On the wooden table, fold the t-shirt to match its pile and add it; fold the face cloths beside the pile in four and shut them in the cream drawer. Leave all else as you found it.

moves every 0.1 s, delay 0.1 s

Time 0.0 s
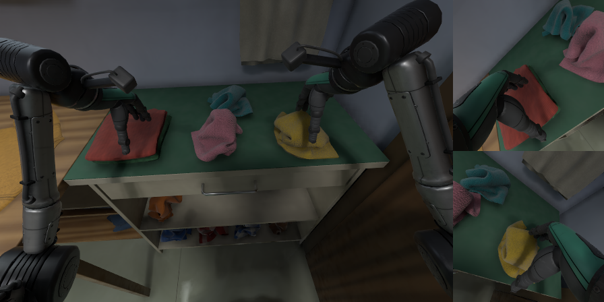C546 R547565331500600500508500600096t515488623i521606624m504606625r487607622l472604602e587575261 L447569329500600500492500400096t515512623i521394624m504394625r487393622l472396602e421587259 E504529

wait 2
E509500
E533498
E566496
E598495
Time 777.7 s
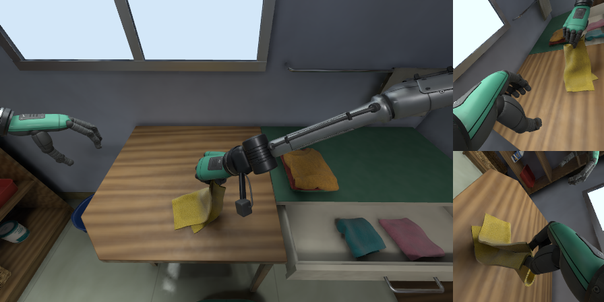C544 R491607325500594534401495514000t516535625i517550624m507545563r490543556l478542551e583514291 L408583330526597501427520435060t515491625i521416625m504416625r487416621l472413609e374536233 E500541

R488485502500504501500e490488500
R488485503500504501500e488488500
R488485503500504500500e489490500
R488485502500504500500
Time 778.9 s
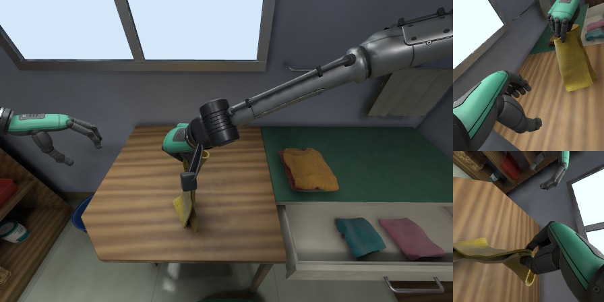C544 R474588329504594535406492532000t516535625i517550624m507545563r490543556l478542551e569504291 L408583330526597501427520435060t515491625i521416625m504416625r487416621l472413609e374536233 E500541

R486486505501504501500e493504503
R488487506500504500500e496510505
R488487507500504500500e495510505
R488488507500504500500e492505503
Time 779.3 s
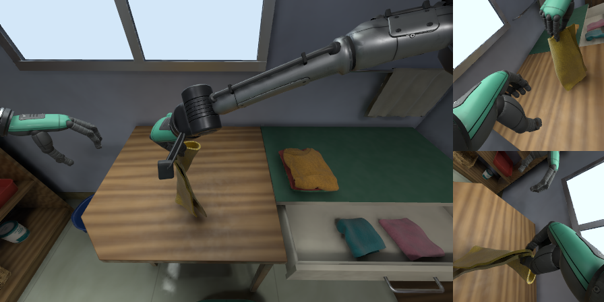C544 R469582331506594535408492537000t516535625i517550624m507545563r490543556l478542551e565505292 L408583330526597501427520435060t515491625i521416625m504416625r487416621l472413609e374536233 E500541

R488488508500504500500
R488489509500504500500
R489488511500504500500
R489489512500504499500
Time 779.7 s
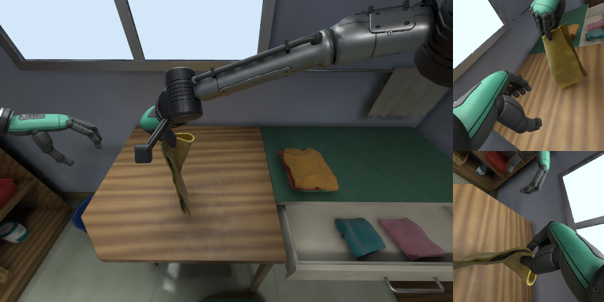C544 R463577335508594534410492543000t515535625i517550624m507545563r490543556l478542551e561506293 L408583330526597501427520435060t515491625i521416625m504416625r487416621l472413609e374536233 E500541

R489489513501504499500
R490490514500504500500
R492492512500503500500
R494494508500502500500
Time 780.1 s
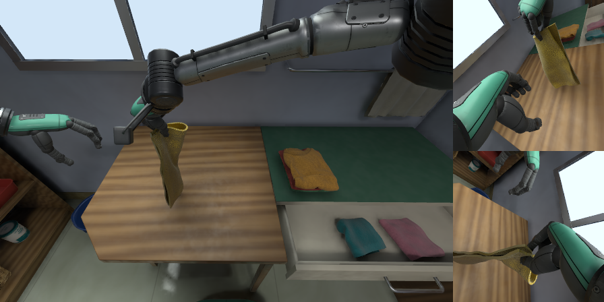C544 R459572340511594533413493548000t515535625i517550624m507545563r490543556l478542551e555506293 L408583330526597501427520435060t515491625i521416625m504416625r487416621l472413609e374536233 E500541

R497497504
hold
hold
hold
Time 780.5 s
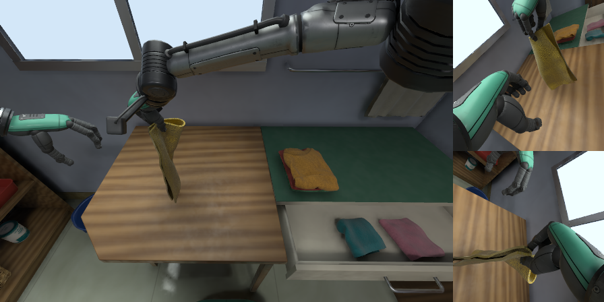C544 R457571343511594533414493550000t515535625i517550624m507545563r490543556l478542551e552506293 L408583330526597501427520435060t515491625i521416625m504416625r487416621l472413609e374536233 E500541

hold
hold
hold
hold
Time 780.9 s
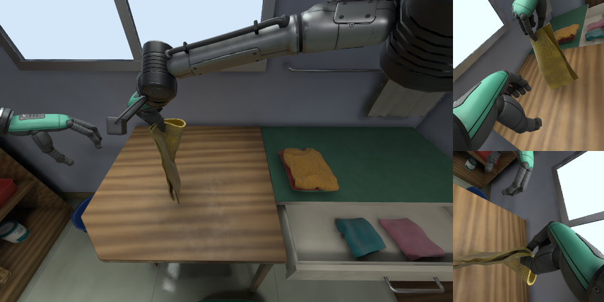C544 R457571343511594533414493550000t515535625i517550624m507545563r490543556l478542551e552506293 L408583330526597501427520435060t515491625i521416625m504416625r487416621l472413609e374536233 E500541

hold
hold
hold
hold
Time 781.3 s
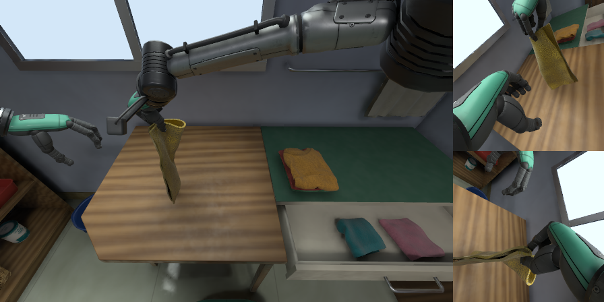C544 R457571343511594533414493550000t515535625i517550624m507545563r490543556l478542551e552506293 L408583330526597501427520435060t515491625i521416625m504416625r487416621l472413609e374536233 E500541

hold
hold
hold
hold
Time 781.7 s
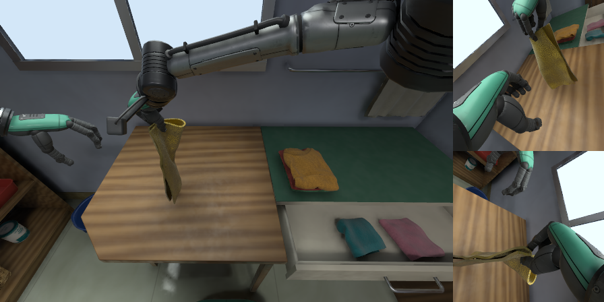C544 R457571343511594533414493550000t515535625i517550624m507545563r490543556l478542551e552506293 L408583330526597501427520435060t515491625i521416625m504416625r487416621l472413609e374536233 E500541

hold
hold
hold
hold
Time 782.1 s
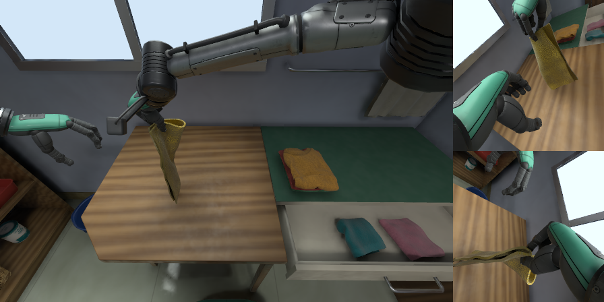C544 R457571343511594533414493550000t515535625i517550624m507545563r490543556l478542551e552506293 L408583330526597501427520435060t515491625i521416625m504416625r487416621l472413609e374536233 E500541

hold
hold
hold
R500503500
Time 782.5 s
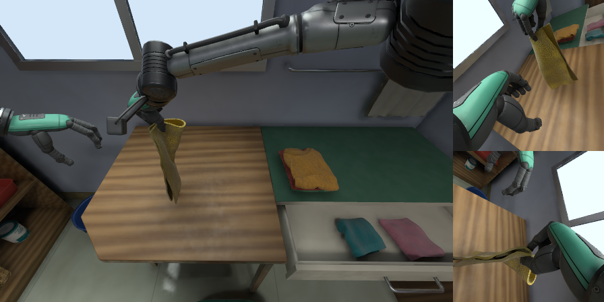C544 R457571343511594533414493550000t515535625i517550624m507545563r490543556l478542551e552506293 L408583330526597501427520435060t515491625i521416625m504416625r487416621l472413609e374536233 E500541

R500508499
R501512498
R502513497e498500500
R502513497e498500500
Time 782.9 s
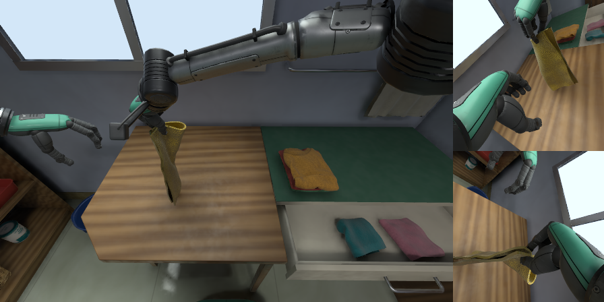C544 R457574342511594533414493550000t515535625i517550624m507545563r490543556l478542551e552508294 L408583330526597501427520435060t515491625i521416625m504416625r487416621l472413609e374536233 E500541

R501511496500501499500e498503501
R502510495e500503501
R502508494500500500500
R503507493500498500500
